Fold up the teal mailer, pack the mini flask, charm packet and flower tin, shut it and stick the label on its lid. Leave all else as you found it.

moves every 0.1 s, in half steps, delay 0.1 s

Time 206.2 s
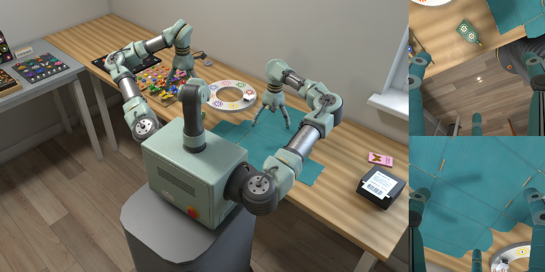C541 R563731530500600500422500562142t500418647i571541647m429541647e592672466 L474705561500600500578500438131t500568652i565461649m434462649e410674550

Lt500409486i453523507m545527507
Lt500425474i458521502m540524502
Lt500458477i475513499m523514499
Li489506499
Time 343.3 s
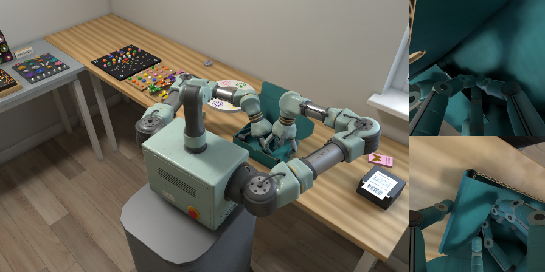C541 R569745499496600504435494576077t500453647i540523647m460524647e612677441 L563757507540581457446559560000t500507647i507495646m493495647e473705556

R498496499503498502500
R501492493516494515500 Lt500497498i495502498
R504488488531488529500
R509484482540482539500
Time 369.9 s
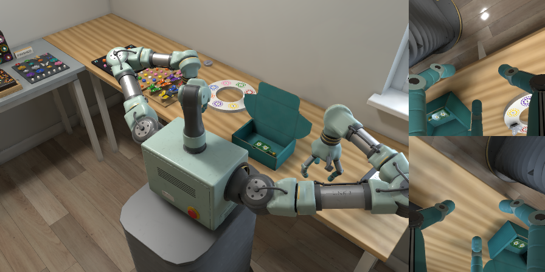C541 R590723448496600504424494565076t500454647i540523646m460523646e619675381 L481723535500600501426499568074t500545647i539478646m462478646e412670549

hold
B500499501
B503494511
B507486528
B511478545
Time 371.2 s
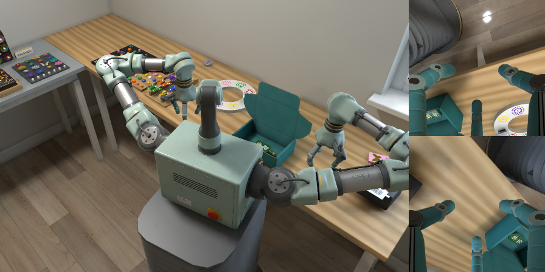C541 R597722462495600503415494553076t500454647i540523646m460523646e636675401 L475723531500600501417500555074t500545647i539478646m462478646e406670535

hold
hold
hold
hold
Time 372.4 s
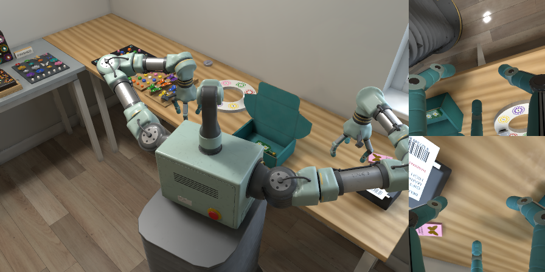C541 R628727477496600502433496574098t500443647i550528646m451529646e637679405 L476723531500600501417499555074t500545647i539478646m462478646e406670535

R626524560498548496500
R624526559498548496500
R619532555498548496500
R610542554499548494500
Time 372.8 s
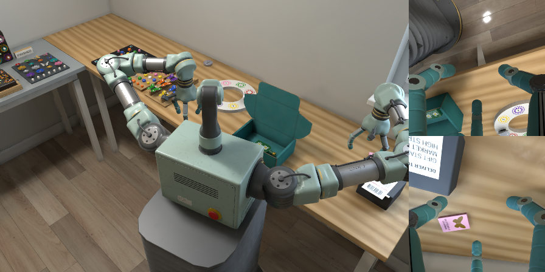C541 R652733488497600500459499591099t500443647i550528646m450529646e637681419 L476723531500600501417499555074t500545647i539478646m462478646e406670535

R595566547499548494500
R580586540499544494500
R559588528501534496500
R542574521500520497500
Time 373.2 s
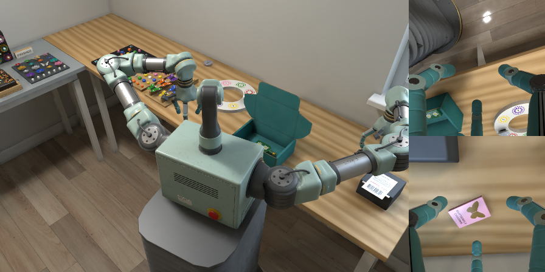C541 R668746495499600500485500599099t500443647i550528646m450529646e635688433 L476723531500600501417499555074t500545647i539478646m462478646e406670535

R523544510
hold
hold
R497496500501500498500
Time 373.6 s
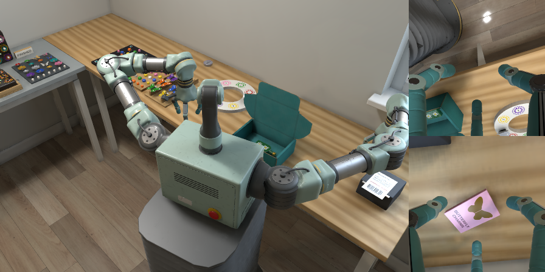C541 R671752497500600499488501599099t500443647i550528646m450529646e634691437 L476723531500600501417499555074t500545647i539478646m462478646e406670535

hold
R498500499t500506500i496498500m504498500
R497518498t500513500i489494500m511494500
R497536498t500512500i489494500m511494500
R497540498t500510500i489494500m511494500
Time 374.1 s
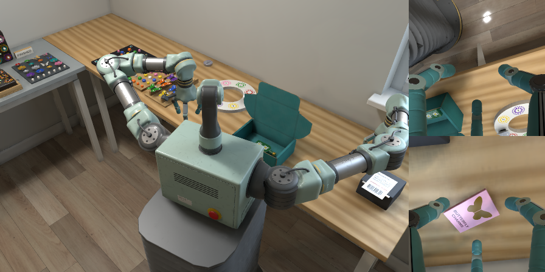C541 R671753497500600500488500599088t500449647i546526646m455526646e634691437 L476723531500600501417499555074t500545647i539478646m462478646e406670535

R497530500t500511500i490494500m510494500
Rt500503500i496498500m504498500
R497504498i498499500m502499500
Rt500503499i497498499m503498499
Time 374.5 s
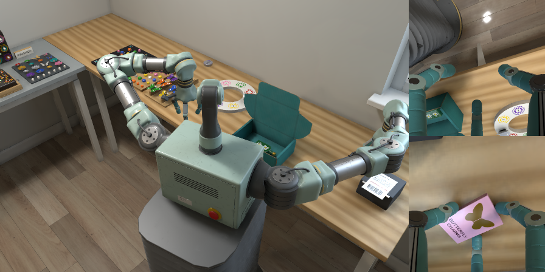C541 R671759497500600500488500599064t500460647i534520646m465521647e634695437 L476723531500600501417499555074t500545647i539478646m462478646e406670535

Rt500508498i493496498m508495498
R498498499t500511498i489493497m512493497
hold
Ri490494498
R494490498
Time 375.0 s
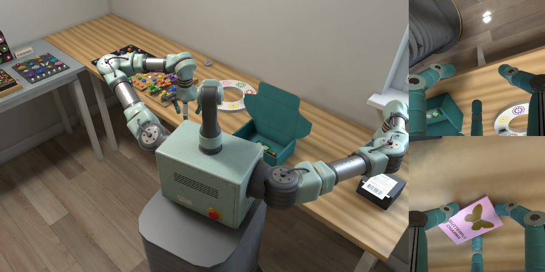C541 R671759497500600500488500599060t500462646i533519646m467520646e634695437 L476723531500600501417499555074t500545647i539478646m462478646e406670535

R479448501m510493497
R459400504e501442488
R439370506e501426483
R423376501500502500500e499424476
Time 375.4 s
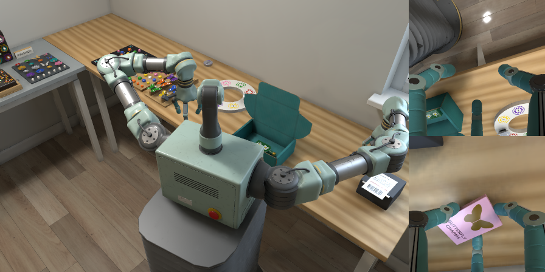C541 R667750498500600500488500599060t500462646i532518646m467520646e634687434 L476723531500600501417499555074t500545647i539478646m462478646e406670535

R399408492500506500500
R380442482500510500500i492497498m510491497
R360474474499512502500i496499499
R351490467500514503500
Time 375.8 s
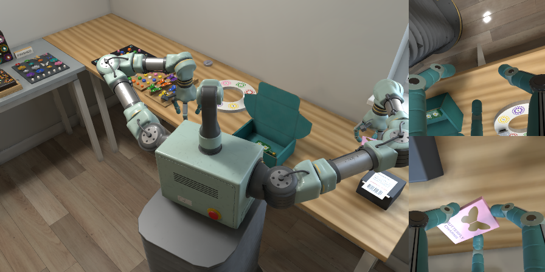C541 R649734497501600500492500600055t500462646i527516645m468521646e635678426 L476723531500600501417499555074t500545647i539478646m462478646e406670535

R345498465500514503500i498500500m508489498
R342498465500514503500
R342498468499514502500
R342498468499514502500m507489498
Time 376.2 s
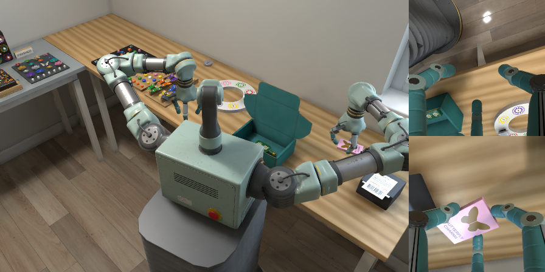C541 R626734491501600500499500600056t500462646i527517645m468521646e636675421 L476723531500600501417499555074t500545647i539478646m462478646e406670535

R342498468499514502500
R344498469500514503500m508488497
R348498480500514503500
R353498499500514503500
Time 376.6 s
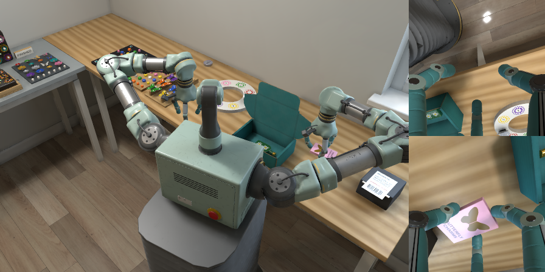C541 R600734486501600500507500600056t500462646i527517645m467520646e633669425 L476723531500600501417499555074t500545647i539478646m462478646e406670535

R366500535499514502500i500499500
R378498572499514502500
R389498599499514502500
R394498613500512503500
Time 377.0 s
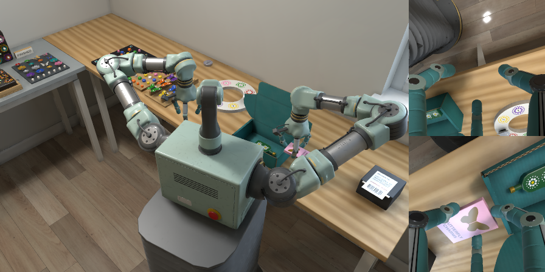C541 R574734492501600499517500599056t500462646i527517645m467519646e621660448 L476723531500600501417499555074t500545647i539478646m462478646e406670535

R398502613502508501500
R406506610i501500500e411514613
R432516587
R459522559
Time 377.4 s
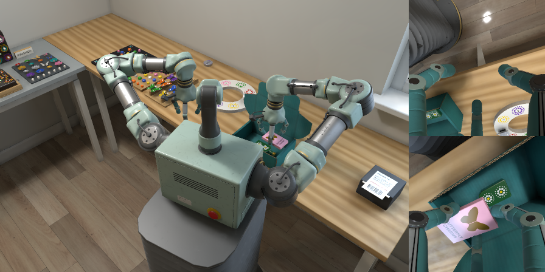C541 R558735510501600499522501598056t500462646i527517645m467519646e608659464 L476723531500600501417499555074t500545647i539478646m462478646e406670535

R484520530i496497498m509491497
hold
Ri499499500m509489497
hold
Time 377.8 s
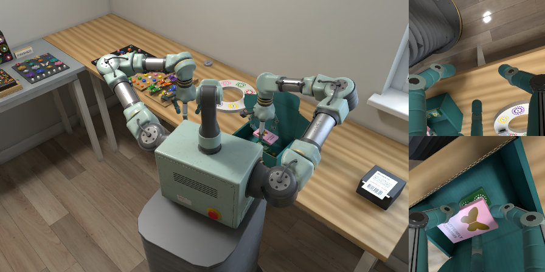C541 R553738518500600499522501598055t500462646i526516645m467520646e603663472 L476723531500600501417499555074t500545647i539478646m462478646e406670535

hold
hold
hold
R502498497
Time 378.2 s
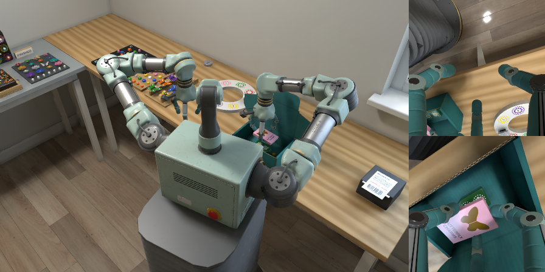C541 R552738518500600500522500598056t500462646i527516645m467520646e603663472 L476723531500600501417499555074t500545647i539478646m462478646e406670535

R504498495
hold
hold
hold
R503516500
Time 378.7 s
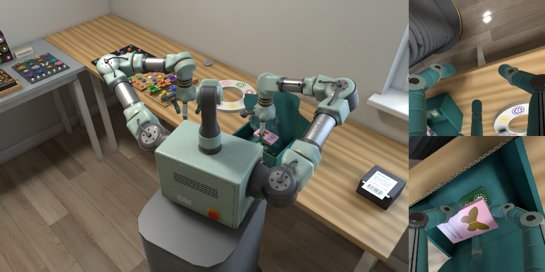C541 R553738518500600500522500598056t500462646i527516645m467520646e603663472 L476723531500600501417499555074t500545647i539478646m462478646e406670535

R503538500
R503564500
R501574498
R500564497
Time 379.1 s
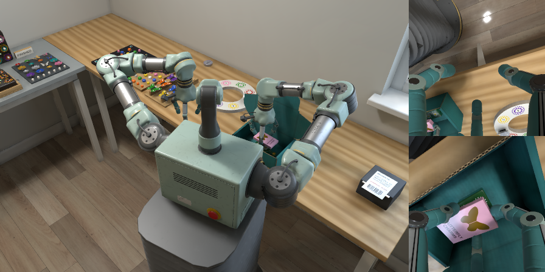C541 R553745518500600500522500598056t500462646i527516645m467520646e604666473 L476723531500600501417499555074t500545647i539478646m462478646e406670535

R500544497
R500520497i498500499m509490497
hold
hold
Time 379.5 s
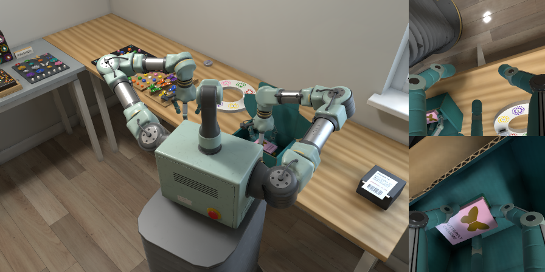C541 R553753519500600500522500598056t500462646i527516645m467520646e604673475 L476723531500600501417499555074t500545647i539478646m462478646e406670535

hold
Rt500506499i499500500m507492498
Rt500502500m502497500
Rt500499500i501500500m499500500
Rt500498500i502501500m498501500
Rt500497500i503502500m497501500
Rt500496500i504503500m497502500
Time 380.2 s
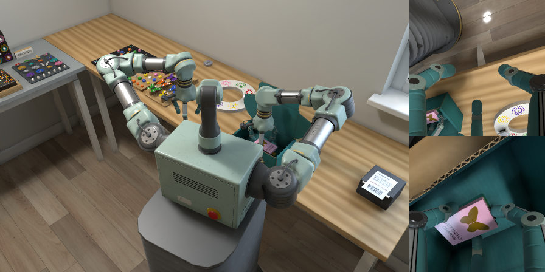C541 R553753518500600500522500598060t500460647i528517645m465521647e604673475 L476723531500600501417499555074t500545647i539478646m462478646e406670535

Rt500492500i511506501m493503500
Rt500494500i511505501m495502500
hold
hold
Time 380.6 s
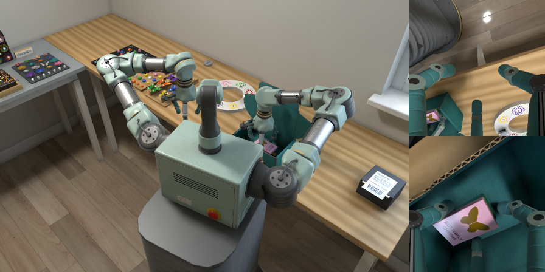C541 R553753518500600500522500598077t500453647i539523646m459523647e604673475 L476723531500600501417499555074t500545647i539478646m462478646e406670535

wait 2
R500490497i501501501
R501446493
R502398484
R517378462
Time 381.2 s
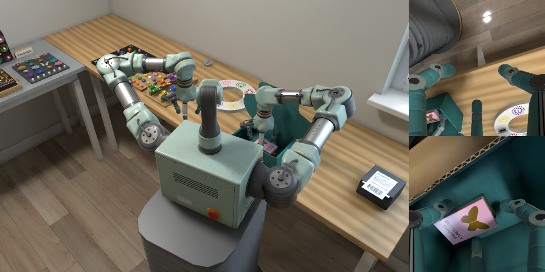C541 R553749518500600500522500598079t500452647i541524647m459523646e604668473 L476723531500600501417499555074t500545647i539478646m462478646e406670535

R538392438
R566426409e564458408
R588450391
R599466377
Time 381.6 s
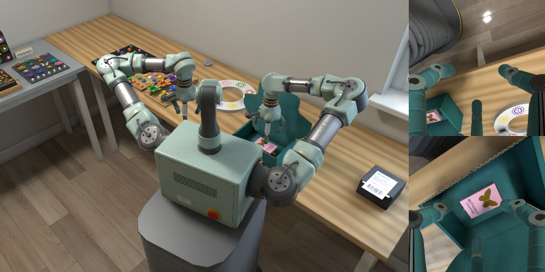C541 R560732507500600500521500598079t500452647i541524647m459523646e613657458 L475723531500600501417500555074t500545647i539478646m462478646e406670535

R602468374
R602468374
R602468374
R602472374
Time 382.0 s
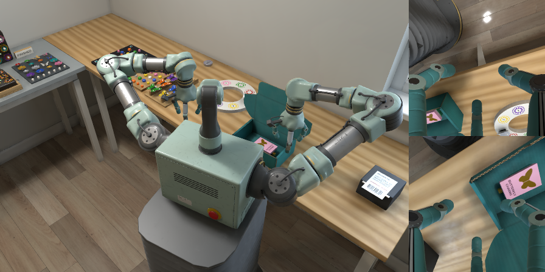C541 R578726486500600501521499598079t500452647i541524647m459523646e627657431 L476723531500600501417499555074t500545647i539478646m462478646e406670535

R597476376
R584484393
R565492417
R538498451
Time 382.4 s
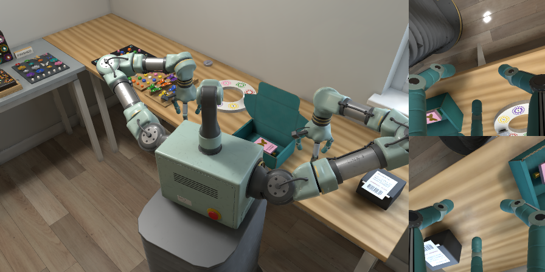C541 R592723468500600501522499598079t500452647i541524647m459523646e632661410 L476723531500600501417499555074t500545647i539478646m462478646e406670535

R517498478
hold
hold
hold
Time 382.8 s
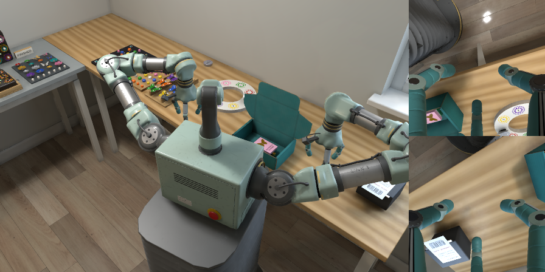C541 R597723462500600500521500598079t500452647i541524647m459523646e633664401 L476723531500600501417499555074t500545647i539478646m462478646e406670535

hold
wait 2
R497498498
hold
hold
